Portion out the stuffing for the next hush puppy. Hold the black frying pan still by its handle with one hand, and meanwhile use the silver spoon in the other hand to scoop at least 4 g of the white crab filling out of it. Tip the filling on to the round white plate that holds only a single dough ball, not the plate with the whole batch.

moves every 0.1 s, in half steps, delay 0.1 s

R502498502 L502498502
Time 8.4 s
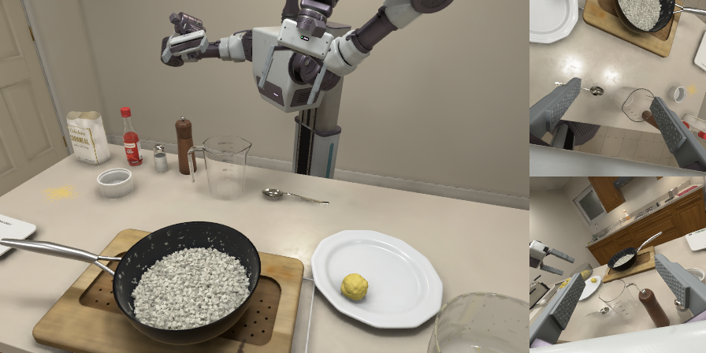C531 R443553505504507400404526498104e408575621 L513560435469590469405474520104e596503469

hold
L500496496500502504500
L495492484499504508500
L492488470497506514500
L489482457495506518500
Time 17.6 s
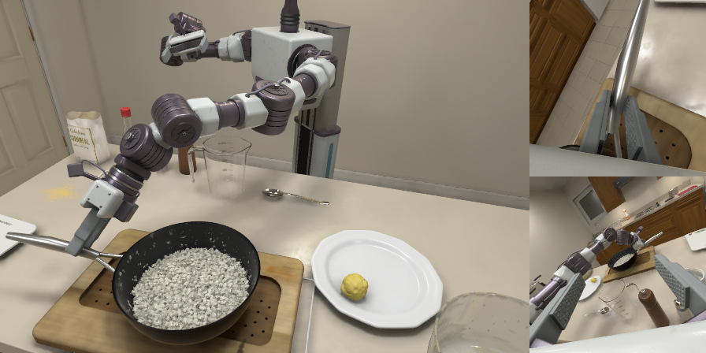C531 R443553505504507400404526498104e408574621 L416612360448567447499561579020e506564432

L514496563500536498500
L517496567500538498500
L519496567498538498500
L522496565498538498500
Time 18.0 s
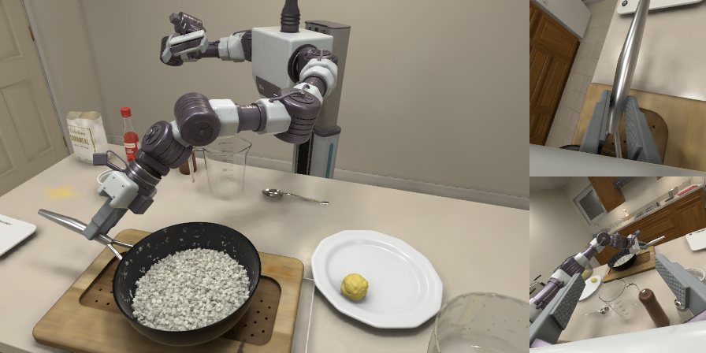C531 R443553504504507400404526498104e408574621 L419612372437567461517561577020e519567426

L526496564500538498500
L532494562500538500500
L536494560500538500500
L538494558498540498500
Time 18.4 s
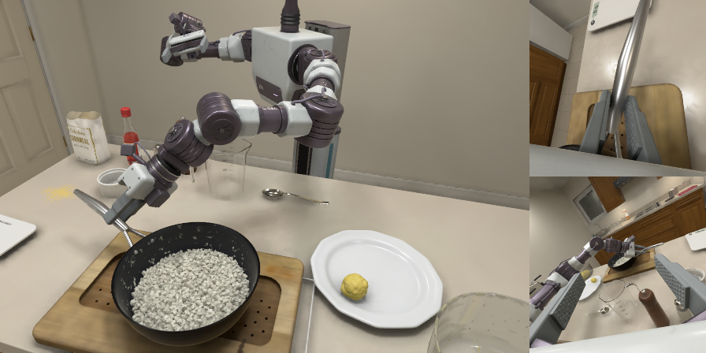C531 R443553504504507400404526498104e408574621 L425612384429567478536561570020e531568423

L540494555498540498500
L544494551498538500500
L547494549498538500500
L549496545498536498500
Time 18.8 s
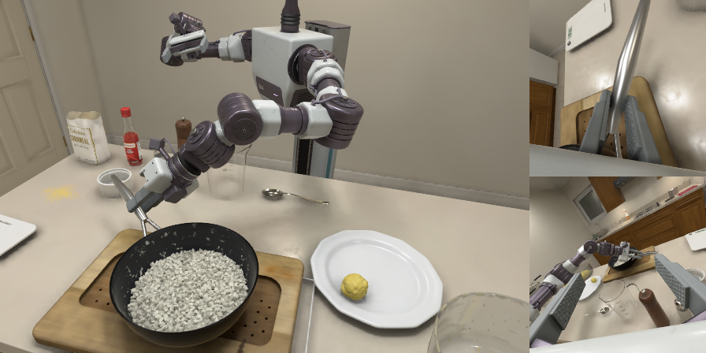C531 R443553504504507400404526498104e408574621 L433612394426567497553562558020e541568422

L549496543498536498500
L547494537498534500500
L542494531498530500500e516480499
L532494522498520498500e512468499
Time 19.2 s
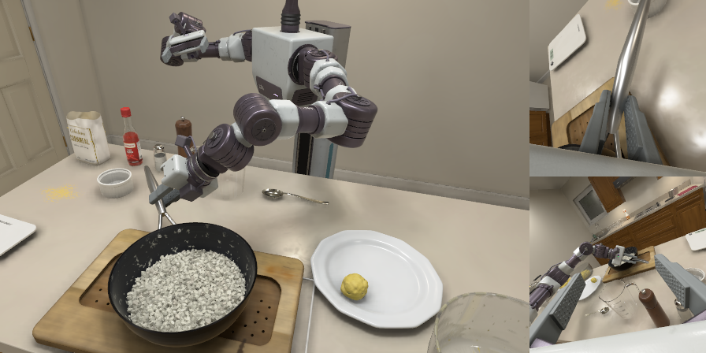C531 R443553504504507400404526498104e408574621 L442612401427567514565562544020e548567422

L521494515498514498500e504472498
L511496509e498484498
L504494506498504500529
hold
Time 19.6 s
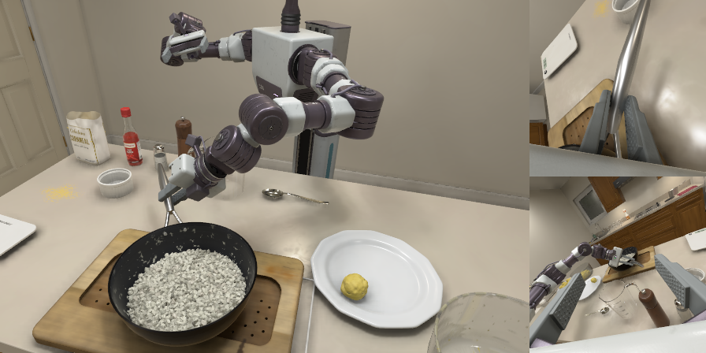C531 R443553504504507400404526498104e408574621 L446612403428567520568561540020e551562422

L502496504
hold
hold
hold
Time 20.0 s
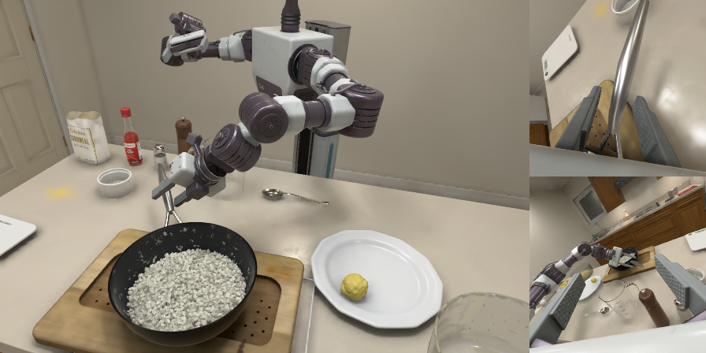C531 R443553505504507400404526498104e408574621 L446611404428567520568562538049e551562422

hold
hold
L506494502
L510488501
L520476499
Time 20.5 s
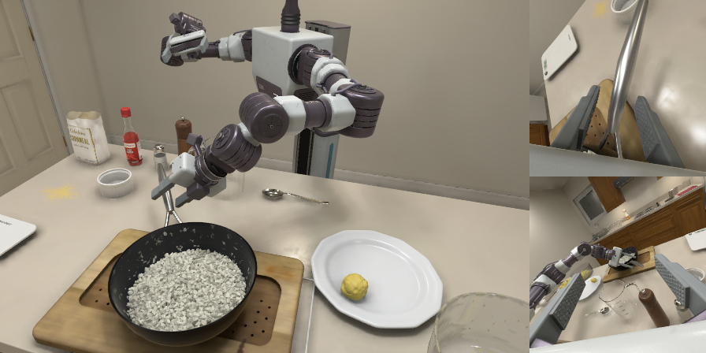C531 R443553505504507400404526498104e408574621 L446611403428567520569562538049e551562422

L530470498500498500482
L544468503502496498500
L557472512506492496500
L572482523508488495500
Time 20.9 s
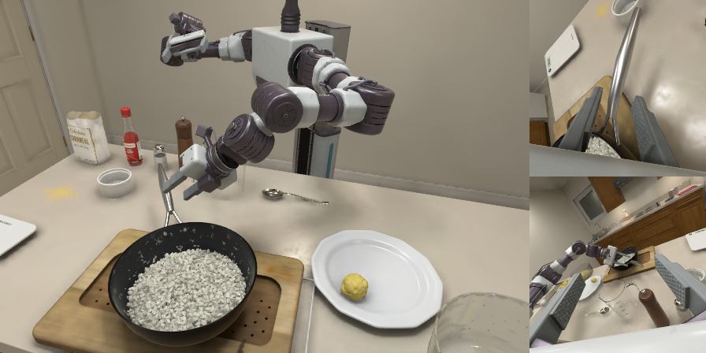C531 R443553504504507400404526498104e408574621 L453605403429567519568561540038e556560423

L580494533510484495500
L589504542512480493500
L596512550516476493500
L596516554516474493500
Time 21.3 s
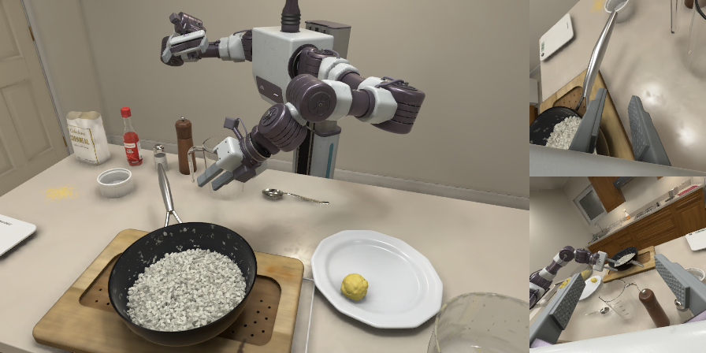C531 R443553505504507400404526498104e408574621 L470605410429569515564555553031e574561427

L596518554518474493500
L596518552518476495500e590512552
L598518552518476497500e592516562
L596516554518476497500e587518568
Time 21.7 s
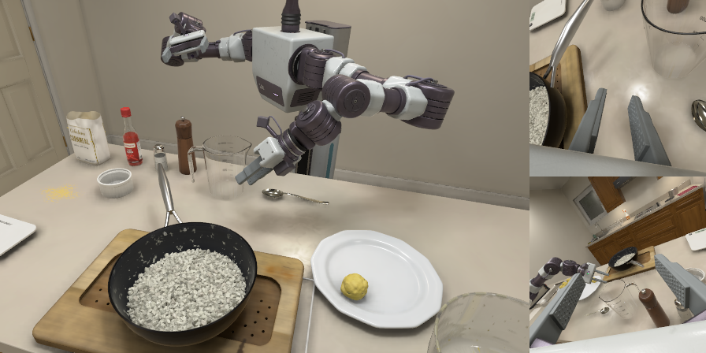C531 R443553505504507400404526498104e408575621 L490609420430570509555545571031e595563437

L596516554518476497500e583514575
L596516554518476497500e580516583
L596516554518476499500e577514597
L596518552518476501500e573516601
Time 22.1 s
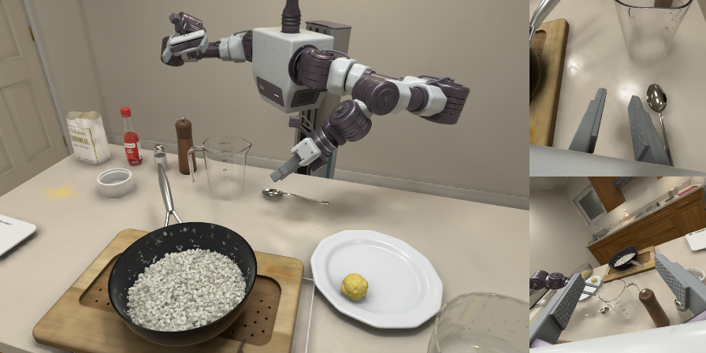C531 R443553505504507400404526498104e408575621 L510613430430571505541535584031e613566453

L594516552516476501500e566514612
L583522548516478501500
L567524542514480501500
L540532531510486501500
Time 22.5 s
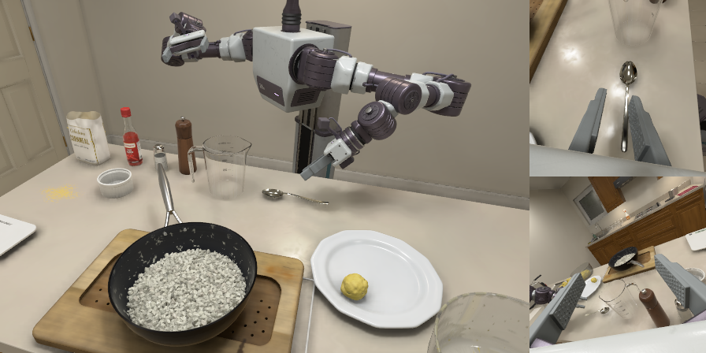C531 R443553505504507400404526498104e408575621 L528617440428570501526525593031e627570476

L520536523506490500500
L501536512504494500500
L490532507
L488524503
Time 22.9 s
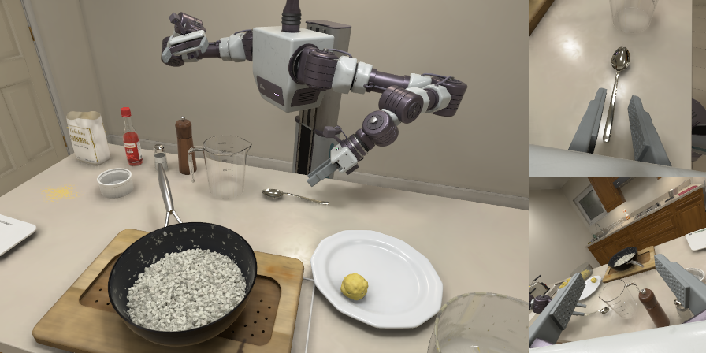C531 R443553505504507400404526498104e408575621 L531624444428569499519521596031e630573485

L492514503
L498506502
L500500502e498508496
hold
